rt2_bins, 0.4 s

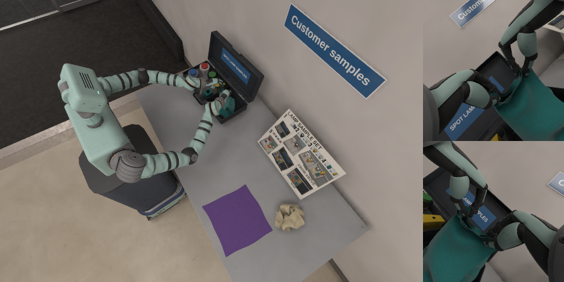R 706 -38 180, 55 24 -80, 77 23 60, 0, tips 13 29 105, 18 42 105, 5 42 106. L 707 36 179, 55 -24 -80, -77 22 -60, 0, tips 13 -37 102, 17 -47 105, 4 -46 104. Base. Camera 180 -656 1207, 23 37 -90, 82 -57 -2

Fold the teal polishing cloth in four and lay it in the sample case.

0 142 128 116 129 121 128 254 128 128 128 128 128 128 128 128 128 142 128 116 129 122 129 255 128 128 128 128 128 128 128 128 128 128 128 128
